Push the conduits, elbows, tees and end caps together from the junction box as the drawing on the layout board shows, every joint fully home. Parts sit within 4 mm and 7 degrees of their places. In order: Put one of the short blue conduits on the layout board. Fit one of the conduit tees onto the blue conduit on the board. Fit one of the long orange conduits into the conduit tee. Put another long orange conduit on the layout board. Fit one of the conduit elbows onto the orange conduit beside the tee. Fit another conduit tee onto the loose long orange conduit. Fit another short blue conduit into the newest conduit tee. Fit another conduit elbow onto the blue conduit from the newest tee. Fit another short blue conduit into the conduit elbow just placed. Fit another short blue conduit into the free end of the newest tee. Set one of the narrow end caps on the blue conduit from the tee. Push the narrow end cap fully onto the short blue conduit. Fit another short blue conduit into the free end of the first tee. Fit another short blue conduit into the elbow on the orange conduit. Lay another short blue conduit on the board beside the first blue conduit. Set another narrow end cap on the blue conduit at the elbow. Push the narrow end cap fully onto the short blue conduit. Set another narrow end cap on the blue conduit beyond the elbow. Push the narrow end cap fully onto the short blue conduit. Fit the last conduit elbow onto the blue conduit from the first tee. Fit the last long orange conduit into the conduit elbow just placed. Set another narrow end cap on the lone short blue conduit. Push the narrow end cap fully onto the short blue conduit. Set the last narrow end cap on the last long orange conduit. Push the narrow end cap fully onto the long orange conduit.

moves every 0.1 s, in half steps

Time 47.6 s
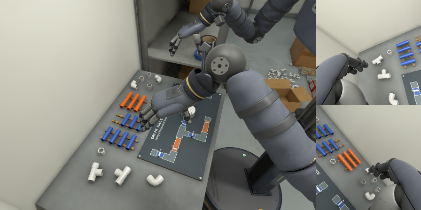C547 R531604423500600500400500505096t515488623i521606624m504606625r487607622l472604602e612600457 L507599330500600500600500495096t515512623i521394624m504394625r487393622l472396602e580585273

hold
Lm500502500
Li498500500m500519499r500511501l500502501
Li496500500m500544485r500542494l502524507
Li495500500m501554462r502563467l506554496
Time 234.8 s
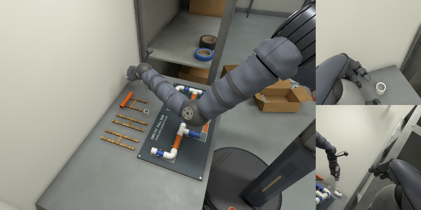C547 R619637437414550511450414507096t515488623i521606624m504606625r487607622l472604602e739598414 L476656456524578558593499462023t515480624i515427626m507457574r490460566l478461559e533616352

L498532558504476500500
L500524526502488500500
L499510508
hold
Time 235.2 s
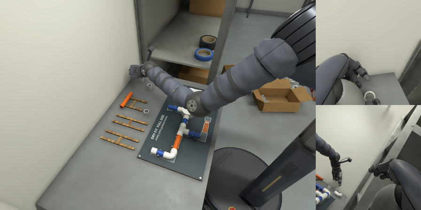C547 R619637437414550511450413507096t515488623i521606624m504606625r487607622l472604602e739598414 L475660464518576562596500473023t515480624i515427626m507457574r490460566l478461559e537618362

hold
L502524498
L502544498
L502550498
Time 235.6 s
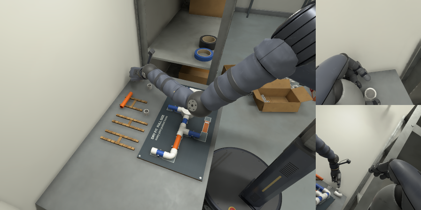C547 R619638437414550511450413507096t515488623i521606624m504606625r487607622l472604602e739598414 L476665464518576562596500473023t515480624i515427626m507457574r490460566l478461559e538618362

L500538500
L500528500
L500518500
hold
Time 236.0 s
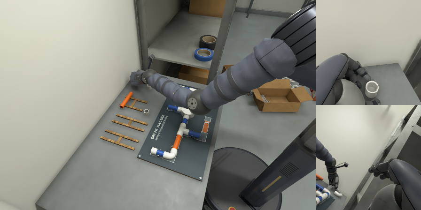C547 R619637437414550511450413507096t515488623i521606624m504606625r487607622l472604602e739598414 L476671464518576562596500473023t515480624i515427626m507457574r490460566l478461559e538618364

hold
Lt500495500i500505500
Li500506500
Lt500495500i500506500
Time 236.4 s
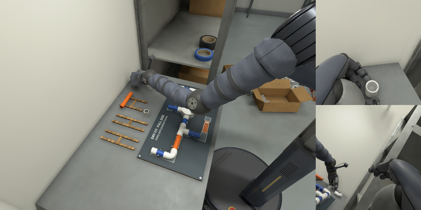C547 R619637437414550511450413507096t515488623i521606624m504606625r487607622l472604602e739598414 L476671464518576562596500473018t515477624i515430626m507457574r490460566l478461559e538618364

Lt500496500i500506500
Lt500496500i500506500
Lt500496500i500506500
Lt500498499i500504499
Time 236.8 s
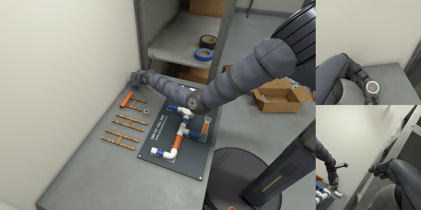C547 R619637437414550511450413507096t515488623i521606624m504606625r487607622l472604602e739598414 L476671464518576562596500473012t515473625i515436626m507457574r490460566l478461559e538618364

Lt501491498i502510497m500500498r500500499l501500499
Lt501484496i502515495m500500497r500500497l501500497
Lt502482495i503516494m500500497
Lt502481495i503517494m500500497r500500497l501500497
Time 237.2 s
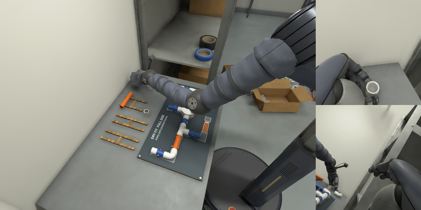C547 R619637437414550511450413507096t515488623i521606624m504606625r487607622l472604602e739598414 L476671464518576562596500473010t515472624i515438625m507457572r490460563l479461557e538618364

L500500500m500500497r500500497
Lm500500497l500500498
Lm500500497r500500497l500500498
hold
L500498500m500500497r500499497l500499498
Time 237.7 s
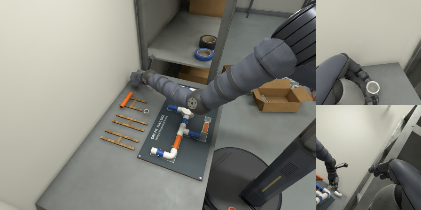C547 R619637437414550511450413507096t515488623i521606624m504606625r487607622l472604602e739598414 L476671464518576562596500473010t515472624i516438625m507457567r490460559l479461554e538618364

L500486500
L500470500498500502500m500500497
L504446498496500502500m500499498r499499499l500499499
L510428493492500501500
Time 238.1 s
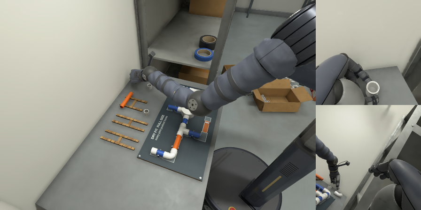C547 R619637437414550511450413507096t515488623i521606624m504606625r487607622l472604602e739598414 L476665463517577561596500473010t515472624i516438625m507456564r490459557l479459552e539619363

L527416478474502506500
L547420461455504513500m500499499r500498499l500499499
L559444450443504518500
L566472446437504518500
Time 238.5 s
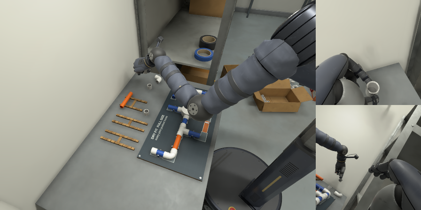C547 R619637437414550511450413507096t515488623i521606624m504606625r487607622l472604602e739598414 L484650455510593537596501471011t515472624i516438625m507455563r490457556l478458551e538619358

L568490446435504518500e490492505
L566498446435506520500
L566502446435506520500
L568502446435506520500
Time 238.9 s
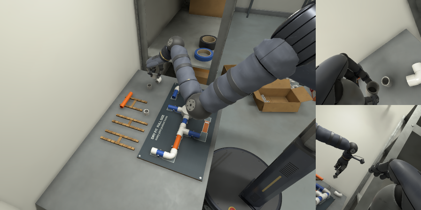C547 R619637437414550511450413507096t515488623i521606624m504606625r487607622l472604602e739598414 L498649442496600491595500468011t515472624i516438625m507455563r490457556l478458551e537618360

L570504446434504522500
L568510446434504522500
L561520452441504520500
L553534455447504519500e559530516
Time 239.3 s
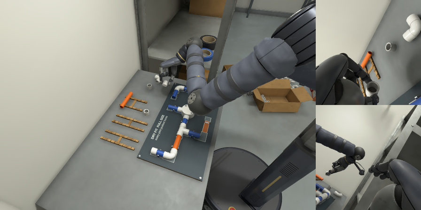C547 R619637437414550511450413507096t515488623i521606624m504606625r487607622l472604602e739598414 L511650429481584449594501466011t515472624i516438625m507455563r490457556l478458551e539619365

L547554459453504515500e598548508
L540576466463504512500e584540503
L527578478475502508500
L511560491
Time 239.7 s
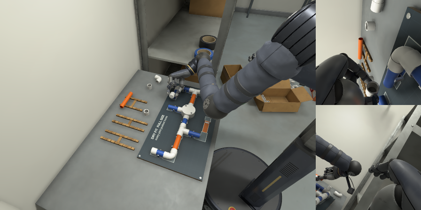C547 R619637437414550511450413507096t515488623i521606624m504606625r487607622l472604602e739598414 L519663421472565429593500464011t515472624i516438625m507455563r490457556l478458551e555626366

L500534498
L498514500
hold
L502500500
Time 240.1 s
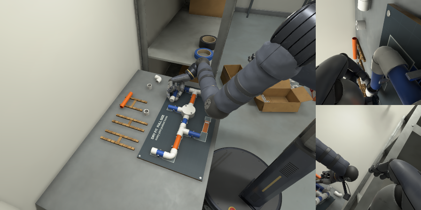C547 R619637437414550511450413507096t515488623i521606624m504606625r487607622l472604602e739598414 L519668421472564429593500464011t515472624i516438625m507455563r490457556l478458551e556626366

hold
L500502502
L500506504
L502508506
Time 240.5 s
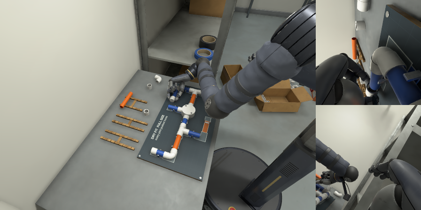C547 R619637437414550511450413507096t515488623i521606624m504606625r487607622l472604602e739598414 L519668421472564429593500464011t515472624i516438625m507455563r490457556l478458551e556626367

L503504508
L505502510
L505502512
L505500510
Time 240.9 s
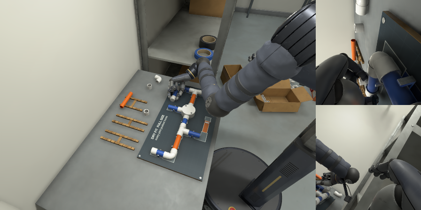C547 R619637437414550511450413507096t515488623i521606624m504606625r487607622l472604602e739598414 L520669423472564429593500464011t514472624i516438625m507455563r490457556l478458551e557626369

L502500506
Lt504481494
hold
hold
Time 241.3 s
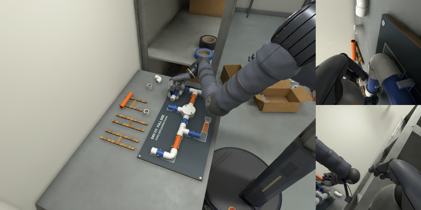C547 R619637436414550511450413507096t515488623i521606624m504606625r487607622l472604602e739598414 L520669424472564429593500464011t514472624i515437625m507455563r490457556l478458551e557626369

Lt502490497i501510497
Lt500499500i500501500
Lt500501500i500499500
L502500502t500502500i500498500
Lt500503500i500497500
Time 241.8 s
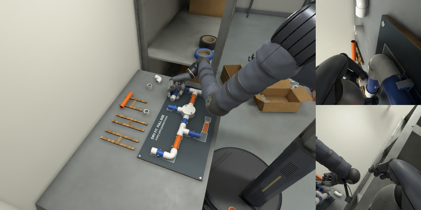C547 R619637437414550511450413507096t515488623i521606624m504606625r487607622l472604602e739598414 L520669424472564429593500464014t514474624i515435626m507455563r490457556l478458551e557626370

Lt500504500i500495500m500500502r500501502l500501501
Lt501502500m500502506r500503503l500502504
Lm499502507r500502506l501503504
Lm499501507r500500504l501501505
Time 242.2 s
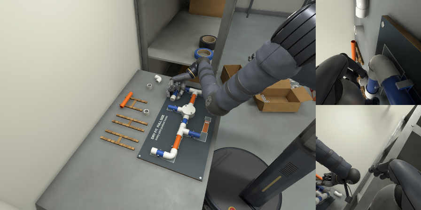C547 R619637437414550511450413507096t515488623i521606624m504606625r487607622l472604602e739598414 L520669424472564429593500464018t514477624i515430626m507457568r490460560l478460554e557626370

Lm500500505r500500503
Lm500500502r500500502l500500503
L498500496504500498500m500500502r500500502
L497498490514500495500r500500502l500500502
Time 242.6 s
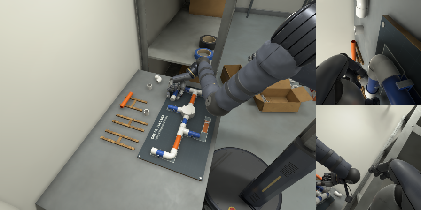C547 R619637437414550511450413507096t515488623i521606624m504606625r487607622l472604602e739598414 L520669424473565429593500464019t515477624i515430626m506457572r490459563l478461558e557626369

L495496482531500488500r500500502
L494492474547500481500t500499500m500499501l501500501
L490490467558500478500r500500501
L492490465564500476500
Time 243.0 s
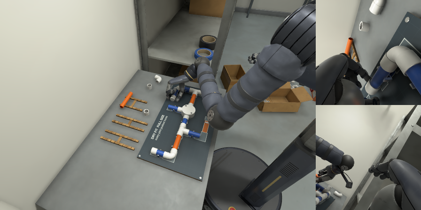C547 R619637437414550511450413507096t515488623i521606624m504606625r487607622l472604602e739598414 L519669420482587454593500463018t515476624i515430626m506456574r490459565l479461559e557629352

L500492466568500474500
L508494466568500474500e514486371
L514494471566500474500
L515496479558500476500
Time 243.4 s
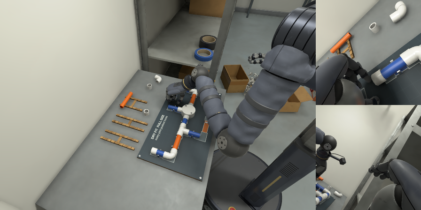C547 R619637437414550511450413507096t515488623i521606624m504606625r487607622l472604602e739598414 L521668415500600501593500463018t515476624i515430626m506456574r490459566l479461560e560626326

L513498489545500483500
L508502503529500490500
L507502512
L507502516
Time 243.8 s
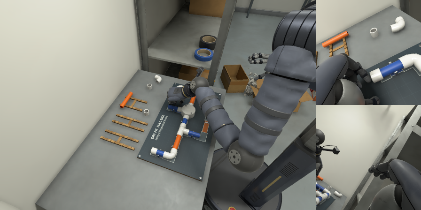C547 R619637436414550511450413507096t515488623i521606624m504606625r487607622l472604602e739598414 L524668415509597524593500463018t515476624i515430626m506456574r490459566l479461560e564624316

L507502518500500500500
L507502518
L509502521
L511502521
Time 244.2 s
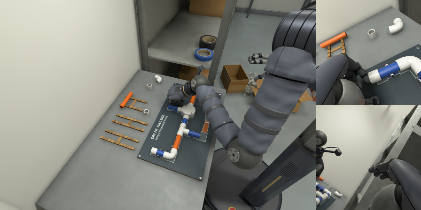C547 R619637436414550511450413506096t515488623i521606624m504606625r487607622l472604602e739598414 L524668417509597524593500464018t515476624i514429626m506456574r490459566l479461560e565625319

hold
hold
L509500517i501501499
Li502502499
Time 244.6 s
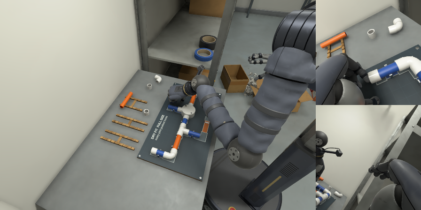C547 R619637436414550511450413506096t515488623i521606624m504606625r487607622l472604602e739598414 L525668418509597524594500465018t515476624i514429625m506456574r490459566l479461560e565626320

L507500516
L509500519i502502500
L511500523
L512500525
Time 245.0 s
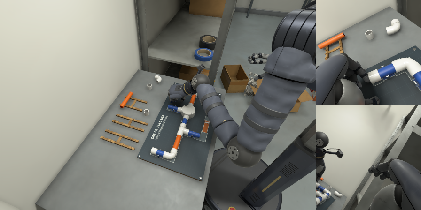C547 R619637436414550511450413507096t515488623i521606624m504606625r487607622l472604602e739598414 L525668420509597524594500465018t515476624i514430625m506456574r490459566l479461560e565626321

L511502523
L509502519i502501501
hold
hold
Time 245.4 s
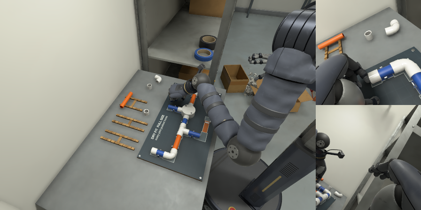C547 R619637436414550511450413506096t515488623i521606624m504606625r487607622l472604602e739598414 L525668420508597523594500465018t515476624i514431625m506456574r490459566l479461560e566627323

hold
L511502521i503500501
hold
L511502523
Li503500500
hold
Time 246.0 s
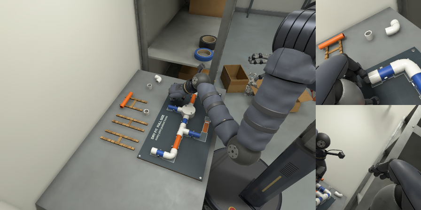C547 R619637436414550511450413506096t515488623i521606624m504606625r487607622l472604602e739598414 L525668421508597523594500466017t515476624i514431625m506456574r490459566l479461560e566627323

hold
L507502508
L502500498i503499501
L497500490
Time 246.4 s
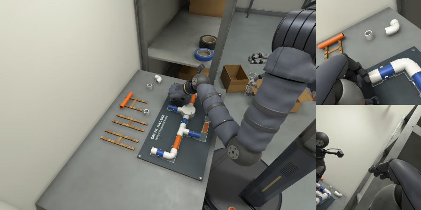C547 R619637436414550511450413507096t515488623i521606624m504606625r487607622l472604602e739598414 L525668420509597524593500464018t515476624i516430626m506456574r490459566l479461560e566626322

L495496486
L497488488
L496476494t500504500i500496500e484492493
L492458507498502502500i498496499e473494508
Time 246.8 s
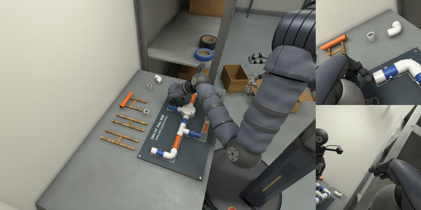C547 R619637436414550511450413507096t515488623i521606624m504606625r487607622l472604602e739598414 L524664418509597524593500463021t515478624i517428626m506456574r490459566l479461560e564625319

R498500500 L484444525496504502500
L469450550492508503500
L455464571488512505500i499500500
R500500502 L449480583486514505500
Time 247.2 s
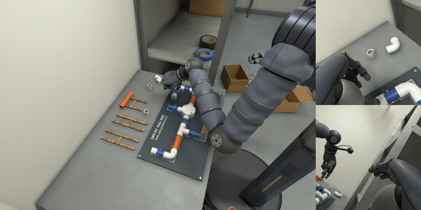C547 R619637436414550511450413507096t515488623i521606624m504606625r487607622l472604602e739598414 L517655429508598517590500457024t515480624i515426625m506456574r490459566l479461560e554625330

L448492587486514507500
R502500500 L449498585486514507500
L449502583487514509500
L449508581487514509500
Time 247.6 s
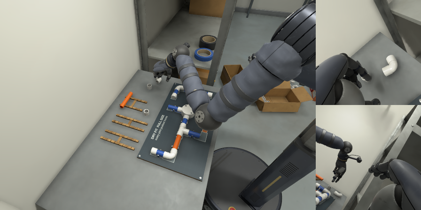C547 R619637437414550511450413507096t515488623i521606624m504606625r487607622l472604602e739598414 L506655447503600505585500448024t515480624i515426625m506456574r490459566l479461560e544623352

L453516575490512507500
L466522556492510505500
L480524533496506504500
L491516511
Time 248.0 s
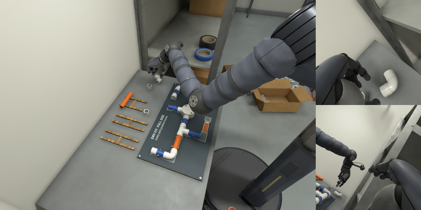C547 R619637437414550511450414507096t515488623i521606624m504606625r487607622l472604602e739598414 L499659457500600499582499443024t515480624i515426625m506456574r490459566l479461560e540619365

L498506502
hold
hold
L507522508
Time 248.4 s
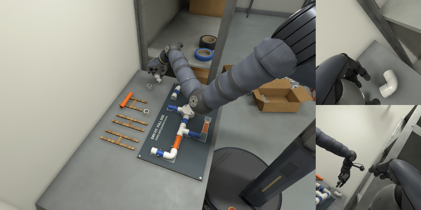C547 R619637437414550511450413507096t515488623i521606624m504606625r487607622l472604602e739598414 L499660458500600500582500443024t515480624i515426625m506456574r490459566l479461560e541619366

L513544517
L511548515e509504511
L504538506e504502502
L500526500
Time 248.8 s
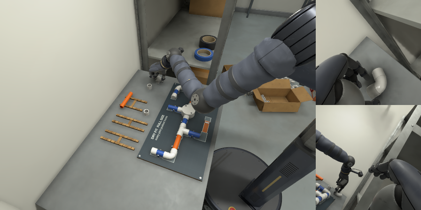C547 R619637437414550511450413507096t515488623i521606624m504606625r487607622l472604602e739598414 L501669460500600500582500443024t515480624i515426625m506456574r490459566l479461560e542620368

L500518498
hold
L502504500
hold
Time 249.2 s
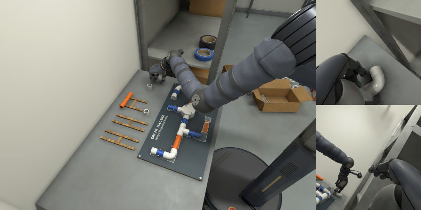C547 R619637437414550511450413507096t515488623i521606624m504606625r487607622l472604602e739598414 L501671460500600500582500443024t515480624i515426625m506456574r490459566l479461560e543620368

Lt500495500i500505500
hold
Lt500495500i500505500
Lt500496500i500505500
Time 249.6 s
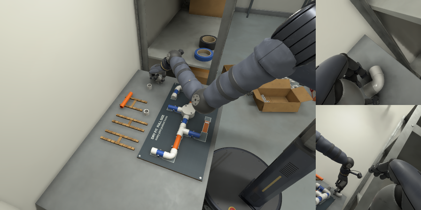C547 R619637437414550511450413507096t515488623i521606624m504606625r487607622l472604602e739598414 L501671460500600500582500443016t515475624i515431625m506456574r490459566l479461560e543620368

Lt500496500i500505500
Lt500496500i500505500
Lt500495500i500505500
Lt501496499i501504499
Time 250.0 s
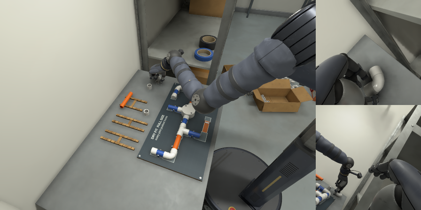C547 R619637437414550511450413507096t515488623i521606624m504606625r487607622l472604602e739598414 L501671460500600500582500443011t515472625i515435626m506456574r490459566l479461560e543620368

Lt501490497i502510497m500500497r500500498l500500498
Lt502484494i503516494r500500497
Lt501483495i502516495m500500497r500500497l501500497
Lt501483495i502516495m500500497r500500497
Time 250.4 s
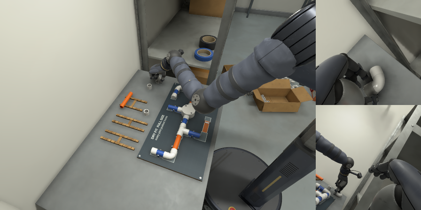C547 R619637437414550511450413507096t515488623i521606624m504606625r487607622l472604602e739598414 L501671460500600500582500443010t515471624i516436625m506456571r490459562l479461557e543620368

Lm500500497r500500497l501499498
Lt502483495m500500497r500500497l500500498
Lm500500497r500500497l500500498
L500492500
